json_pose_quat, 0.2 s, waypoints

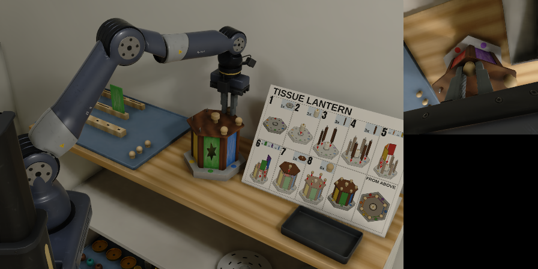R 367 -511 166, 0 -1 -100, -59 -81 1, 19. Base. Camera -862 -384 842, 85 -3 -53, -3 -100 1
{"arm": {"position": [0.367, -0.511, 0.166], "rotation": [0.004, 0.951, -0.310, 0.002], "gripper": 0.019}, "base": [0.000, 0.000, 0.000]}

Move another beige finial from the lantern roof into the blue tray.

{"arm": {"position": [0.367, -0.511, 0.165], "rotation": [0.014, 0.950, -0.310, 0.034], "gripper": 0.000}}
